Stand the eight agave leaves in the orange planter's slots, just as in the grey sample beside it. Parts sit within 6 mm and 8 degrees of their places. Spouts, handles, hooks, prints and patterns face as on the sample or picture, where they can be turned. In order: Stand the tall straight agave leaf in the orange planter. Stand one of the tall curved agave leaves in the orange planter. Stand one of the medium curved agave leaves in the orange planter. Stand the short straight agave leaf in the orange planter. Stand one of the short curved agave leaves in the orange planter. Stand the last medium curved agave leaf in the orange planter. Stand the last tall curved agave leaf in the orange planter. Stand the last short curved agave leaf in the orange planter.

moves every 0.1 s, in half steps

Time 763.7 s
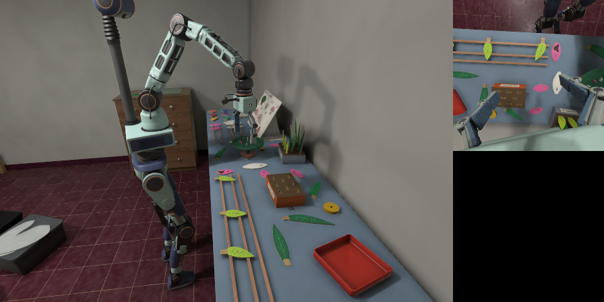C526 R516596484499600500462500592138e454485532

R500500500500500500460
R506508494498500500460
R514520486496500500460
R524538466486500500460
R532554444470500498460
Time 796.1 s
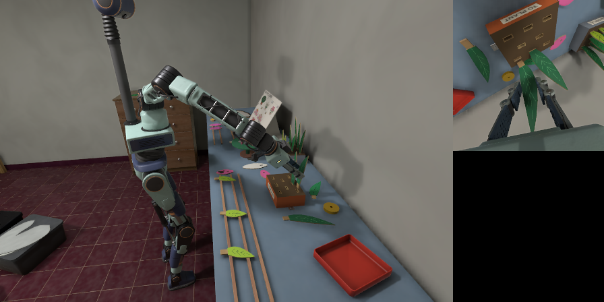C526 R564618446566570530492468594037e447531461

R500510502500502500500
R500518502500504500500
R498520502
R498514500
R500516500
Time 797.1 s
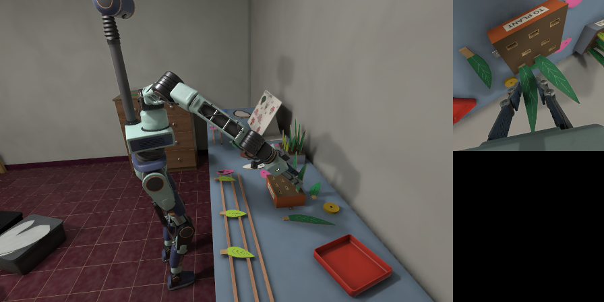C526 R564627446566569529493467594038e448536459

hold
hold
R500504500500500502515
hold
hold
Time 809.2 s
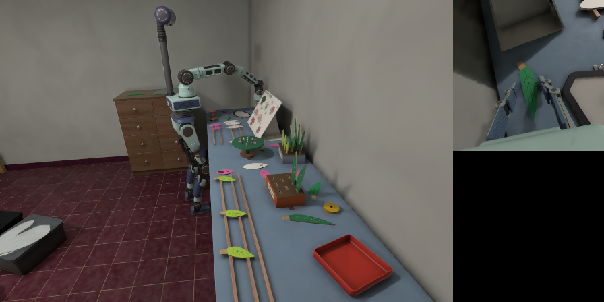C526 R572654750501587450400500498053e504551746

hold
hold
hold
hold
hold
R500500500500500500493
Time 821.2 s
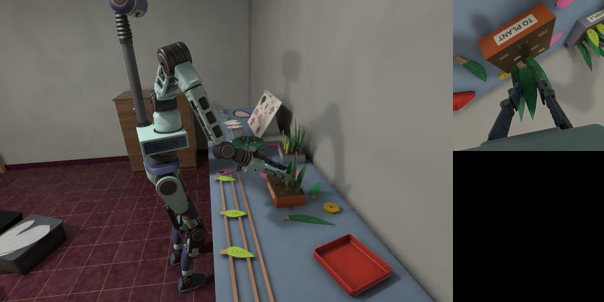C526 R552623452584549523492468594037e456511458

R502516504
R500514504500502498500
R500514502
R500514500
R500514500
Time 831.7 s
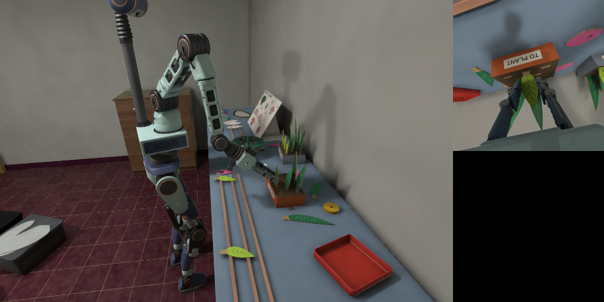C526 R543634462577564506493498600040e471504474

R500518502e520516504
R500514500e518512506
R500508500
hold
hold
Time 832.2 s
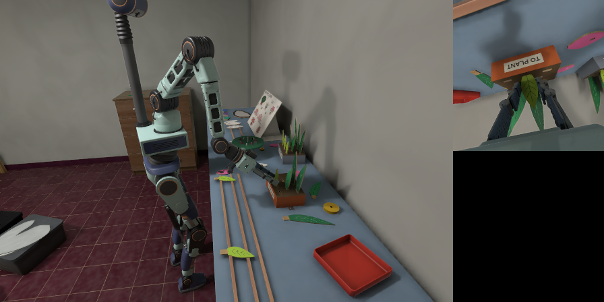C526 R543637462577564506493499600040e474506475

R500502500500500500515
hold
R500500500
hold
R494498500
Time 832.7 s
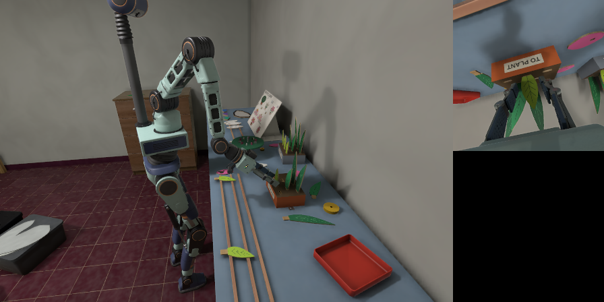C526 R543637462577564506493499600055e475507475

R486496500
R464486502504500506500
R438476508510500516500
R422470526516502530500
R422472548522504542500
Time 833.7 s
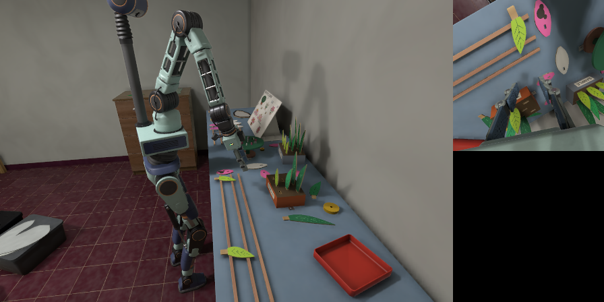C526 R514629488530594519512477597052e464485499

R468512596502512546500
R470516596496512544500
R470520594492514544500
R470524592488512542500
R470528582486506536500
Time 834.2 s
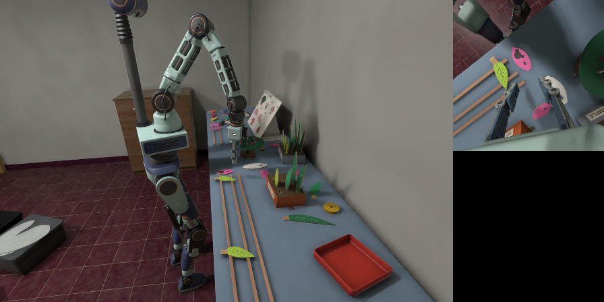C526 R505634513492599510529492595052e475486527

R470528570488502530500
R478522548494500516500e520524558
R486514528498500506500e508512528
R494506512e502504508
R498502504
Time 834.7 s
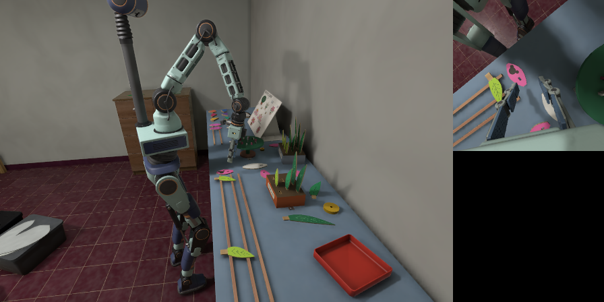C526 R501638522482598505530500595052e480492541

hold
hold
B500499500
B499496500
B499492500
B498487500
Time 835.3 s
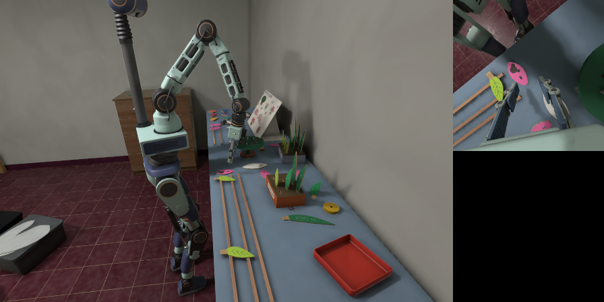C526 R501638520482598506530500595052e480492540

B497482500
B497477500
B497474500
B496471500
B495468500
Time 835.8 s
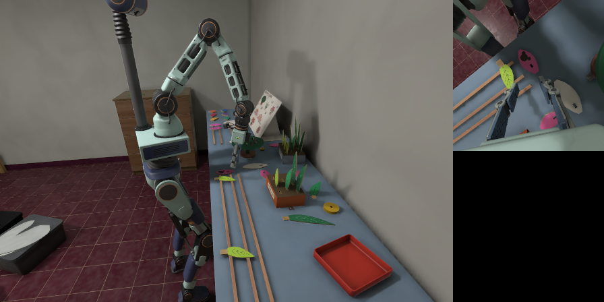C526 R505638506482598506530500595052e483492527

B495465500
B495465500
B495464501
B494463501
B494464500
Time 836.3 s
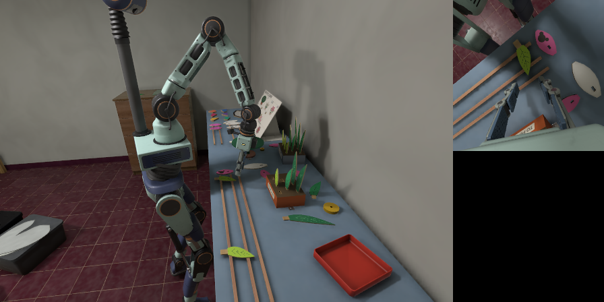C526 R510638487482598506530500595052e488492508

B495466500
B496468500
B496470500
B496473500
B496477500
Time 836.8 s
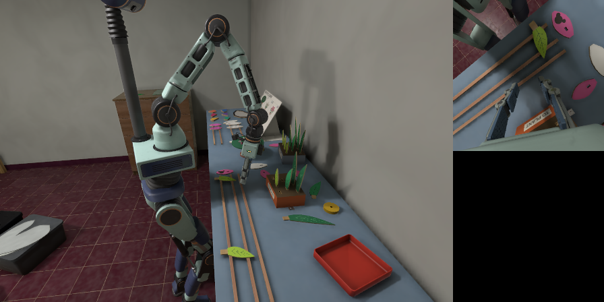C526 R515638470482598506530500595052e493492491

B497480500
B498485500
B499490500
B499495500
hold
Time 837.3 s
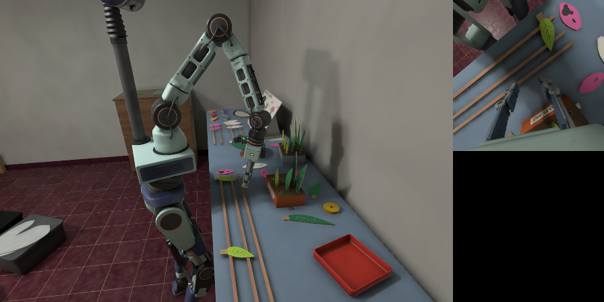C526 R516638464482598506530500595052e495492484

R500500500
hold
hold
R492492510502500504500
R482486522504500512500
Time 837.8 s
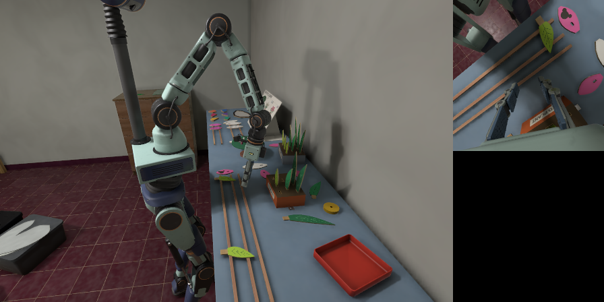C526 R515637466479598507530500595052e494491484

R472482540508500526500
R466486554510500538500
R462498562512500546500
R458514566514500548500
R456530564516500548500
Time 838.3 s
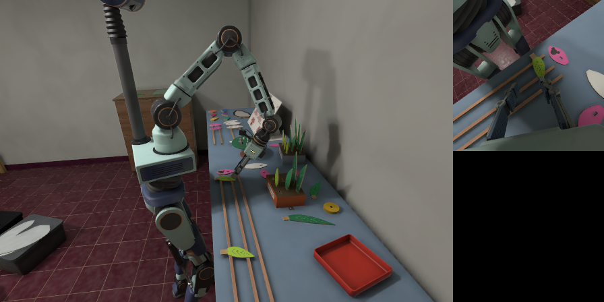C526 R505637482444581516530501595052e503501490

R454540562516502546500
R456542554516502542500
R462538544514502534500
R472528532508500522500
R482518522504500510500
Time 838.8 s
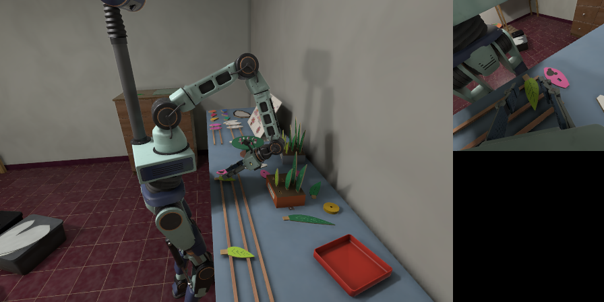C526 R495646494422558524530501595052e518524492

R490510510
hold
R500500500
hold
hold
R502506500
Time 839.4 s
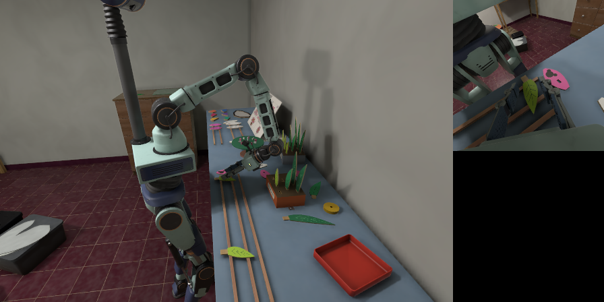C526 R494647495422557525530500595052e518525492

R502514500
R502522500
R500524500e508522504
R500514500e504514506
hold
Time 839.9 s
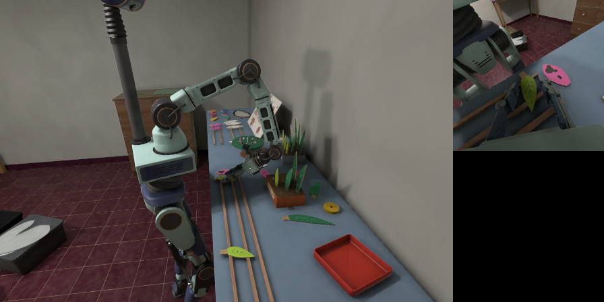C526 R494652495422557525530500595052e520530493

hold
R500500498500500500480
hold
R500500500
hold
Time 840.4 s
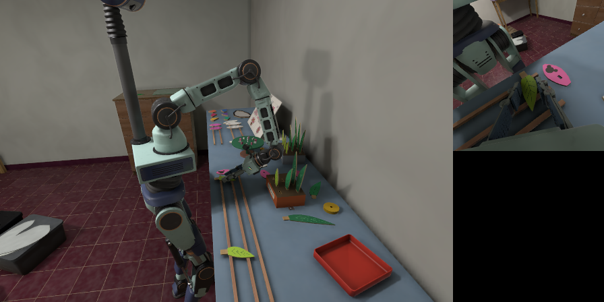C526 R494652494422557525530500595038e520530493

hold
hold
R500500500500500500492
hold
hold
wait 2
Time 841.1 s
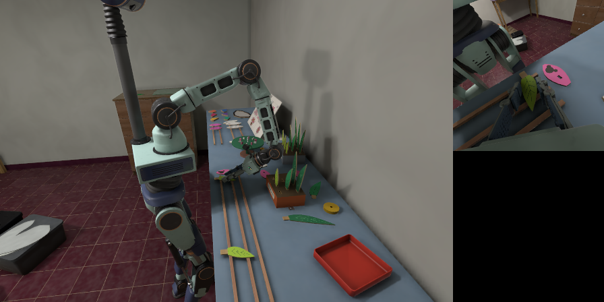C526 R494652495422557525530500595037e520530493

R500490500
R502474498504498498500
R506448494516482490500
R512426490530464484500
R518420490542448478500
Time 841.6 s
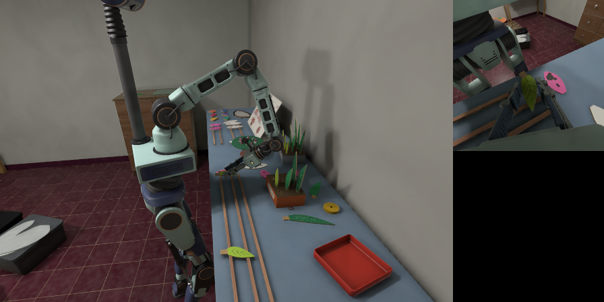C526 R496641493423560521516486598037e515518491

R522426488550438476500
R528432484552434480500
R536434482552430482500
R544440480550428484500
R546444480548428486500
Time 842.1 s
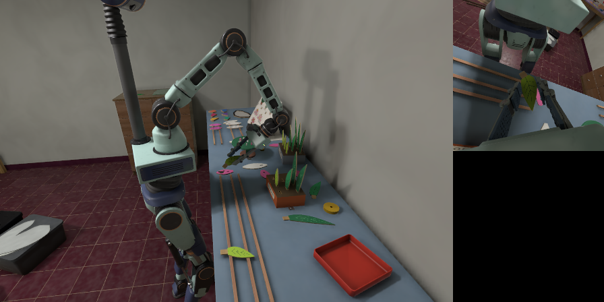C526 R505622489428569505453446569037e505501484

R552450478548428490500e484480486
R556458476546426494500e494492488
R562466478544424498500
R566474476544422500500
R568484476544422502500
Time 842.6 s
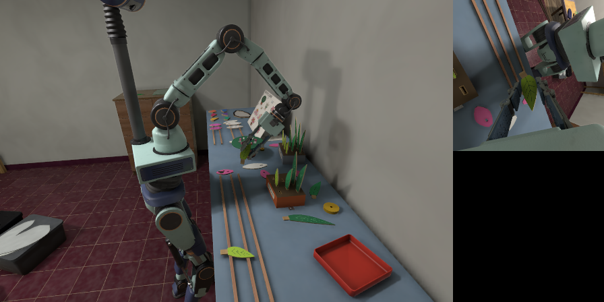C526 R521611483434574488426433494037e504499479

R568492478540422506500
R570502480538422510500
R570512482538422512500
R566524486538420516500
R562534488536422518500
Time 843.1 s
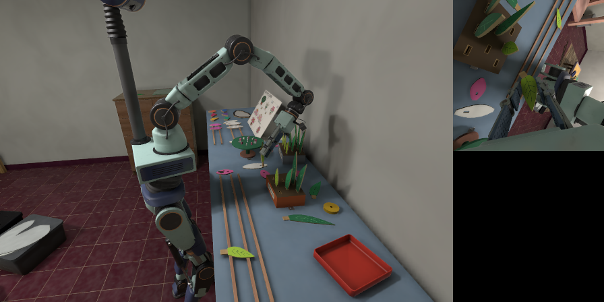C526 R540613477442576470465444425037e512509476

R552544494532432518500
R542548500530442518500
R528540502520464512500
R516530502510484506500
R506516502
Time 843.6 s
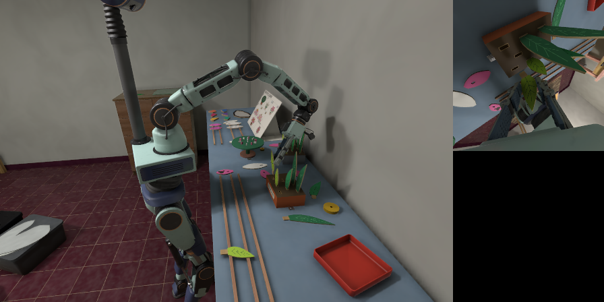C526 R550623477446576463509461408037e520522476

hold
hold
R500500500
hold
R502508502
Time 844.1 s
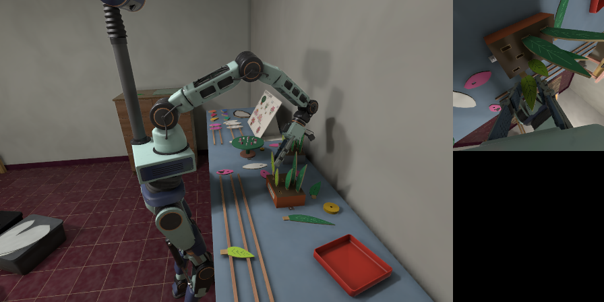C526 R550624477446576463509462408037e520522476

R502516506500502500500
R502518508500504502500
R502518508
R502516504
R500514502
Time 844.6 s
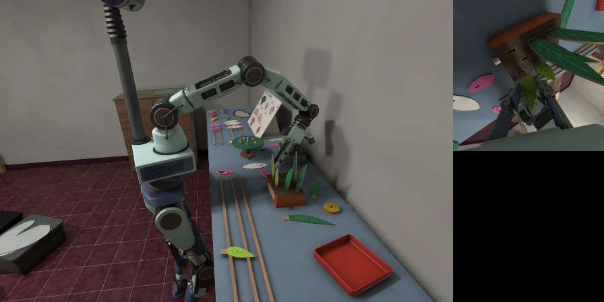C526 R551629479445575464508462408037e522526477

R500514500
R500516500
R500520500
R500522500
R500520500
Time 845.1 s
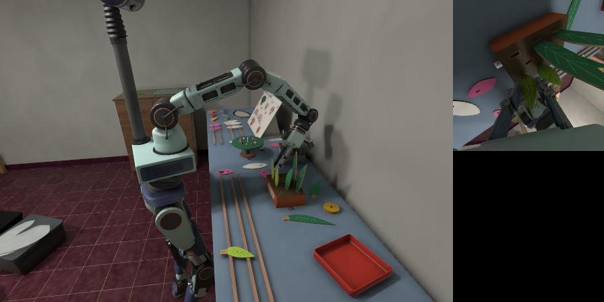C526 R551634479445575464508462408037e523530477

R500514500
R500506500
hold
hold
R500504500500500500510
R500504500500500500509
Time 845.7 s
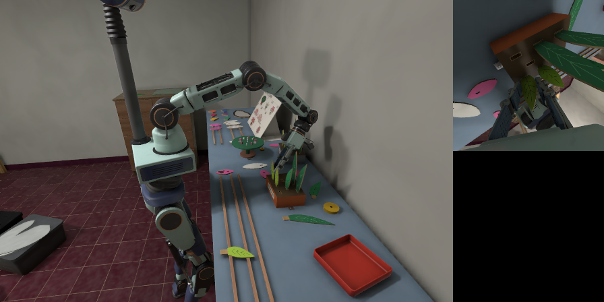C526 R551635479445575464508462408039e523531478

hold
hold
R502494502
R508488506
R518476516498506494500
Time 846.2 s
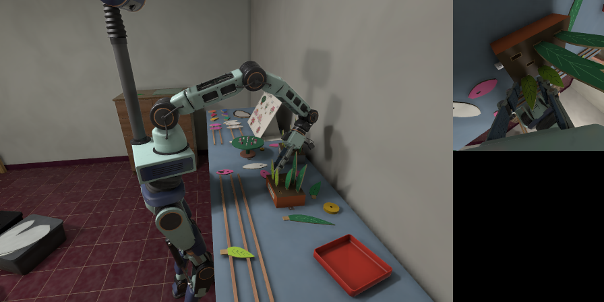C526 R552634479445575464508462408047e523531478

R530462528492514484500
R544456530482528468500
R558466526474548448500
R570480514474564438500
R576494496480574436500
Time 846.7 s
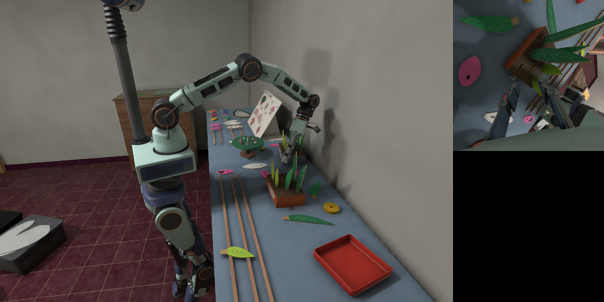C526 R565626486462586466461452421047e519523483

R578508480490578438506
R574514470500580444500
R572520462508584448500
R566528460516586456500
R558538458522586464500
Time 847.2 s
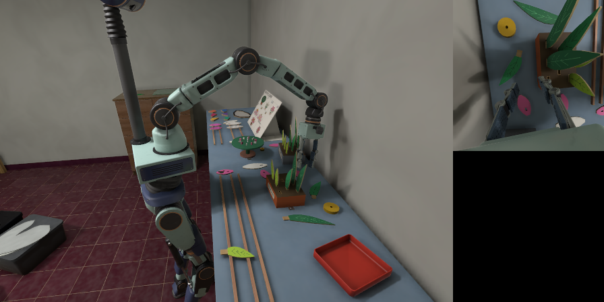C526 R585630478490598486403487481053e517517476

R550548460522586472500
R538560466516584482500e516530478
R522566478508576492500
R510558490502554498500
R504542494500530500500
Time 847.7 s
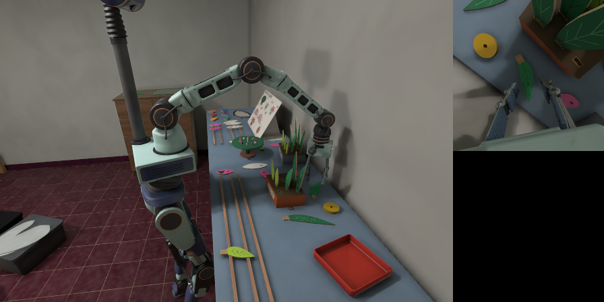C526 R594646470500600500413500550053e522525471

R498526496500514500500
hold
hold
hold
hold
hold
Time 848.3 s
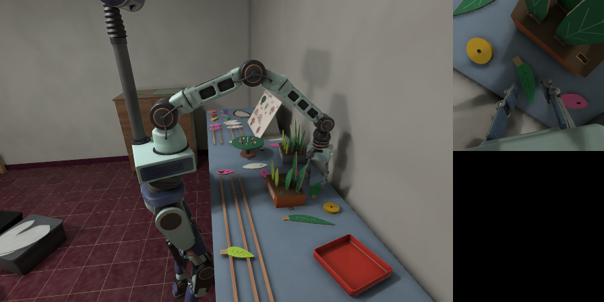C526 R594649469500600500417500555053e522527471

R502502502
R504504502500498500500
R506506504
R506506502500498498500
R502508502
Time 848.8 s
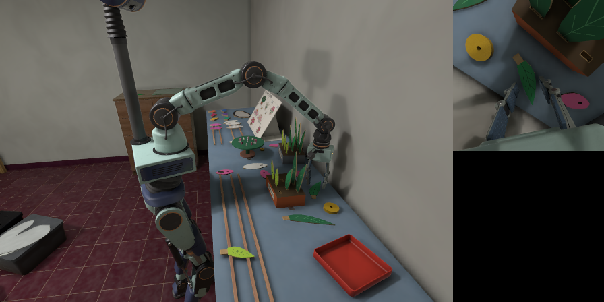C526 R595650470501600500416501554053e523528471

R500508500
R500510500
R500510500
R500510500
R500510500
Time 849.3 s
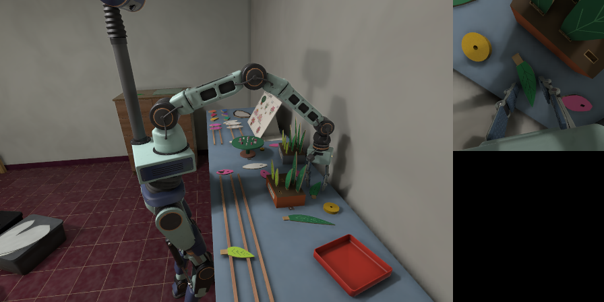C526 R595653470501600500416501554053e523530471

R500510500
R500510500
R500510500
R500508500
R500500500
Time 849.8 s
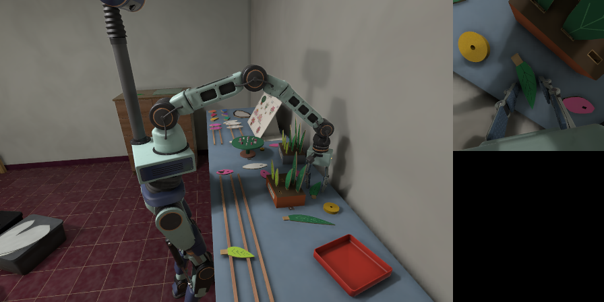C526 R595655470501600500416501554053e524532471

hold
hold
hold
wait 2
R500500500500500500480
hold
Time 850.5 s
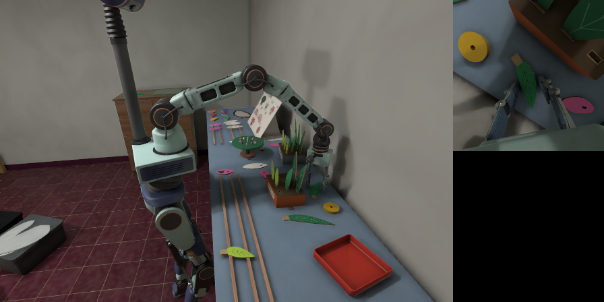C526 R595654470501600500416501554049e524531471

hold
hold
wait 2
R500500500500500500492
hold
hold
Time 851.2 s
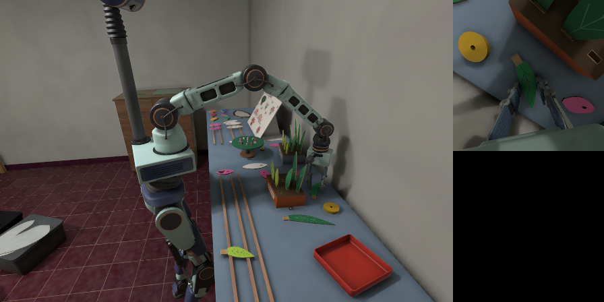C526 R595654470501600500416501554038e524531471

hold
hold
R500490500
R500476500
R496446498500504500500
R490418496500512500500
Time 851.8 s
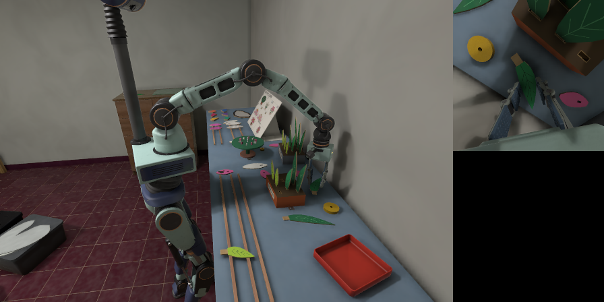C526 R595646470501600500417501556038e522527471

R484396490502534498500
R478386484502556496500
R472382476502570492500
R466386470502578488500
R460396458504578486500
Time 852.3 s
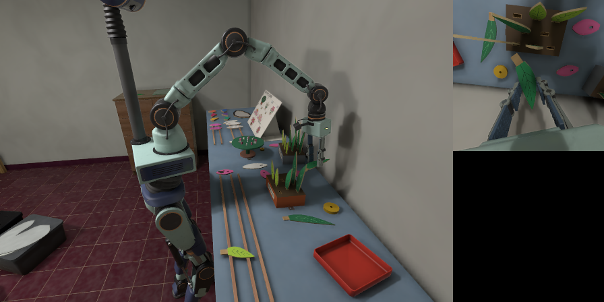C526 R587615464510599499464505593038e507502474

R456404448506578484500
R450414436510576486500
R442424426512578488500
R436444418514578490500
R432462412514576490500
